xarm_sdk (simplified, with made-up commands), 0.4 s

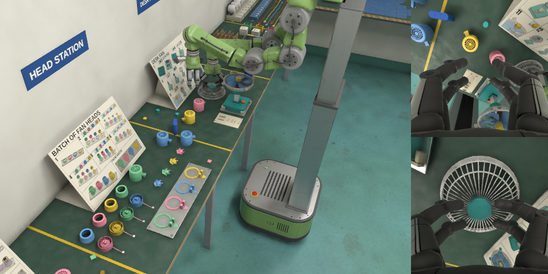R 528 -58 41, 0 0 -100, 86 51 0, 44, tips 19 -30 131, 18 30 131, -18 30 131, -18 -30 130. L 526 215 219, 0 0 -100, 50 -87 0, 39, tips 18 28 146, 18 -27 147, -18 -28 146, -18 28 147. Base. Camera -141 1671 1197, 29 -71 -64, -92 -39 3
right.set_servo_cartesian([527.9, -58.1, 41.0, -179.8, 0.1, 120.6])
right.set_gripper_position(293)
right.move_thumb(18.5, -29.6, 130.6)
right.move_index(18.4, 29.9, 130.7)
right.move_middle(-18.4, 30.0, 130.7)
right.move_ring(-18.4, -29.9, 130.4)
left.set_servo_cartesian([526.2, 214.9, 219.4, 180.0, 0.0, 30.0])
left.set_gripper_position(263)
left.move_thumb(18.4, 27.7, 146.5)
left.move_index(18.4, -27.4, 146.6)
left.move_middle(-18.4, -27.7, 146.3)
left.move_ring(-18.4, 27.8, 146.7)
base.move(0.0, 0.0, 0.0)

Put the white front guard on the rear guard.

right.set_servo_cartesian([528.4, -56.7, 28.2, -180.2, 0.1, 120.2])
right.set_gripper_position(295)
right.move_thumb(18.5, -29.0, 131.1)
right.move_index(18.4, 29.5, 130.9)
right.move_middle(-18.4, 30.4, 130.9)
right.move_ring(-18.4, -30.4, 130.5)
left.set_servo_cartesian([526.6, 214.9, 219.2, 180.0, 0.1, 30.0])
left.set_gripper_position(265)
left.move_thumb(18.2, 27.2, 147.1)
left.move_index(18.4, -26.8, 147.0)
left.move_middle(-18.4, -28.1, 146.2)
left.move_ring(-18.4, 28.1, 146.1)
base.move(0.0, 0.1, 0.0)
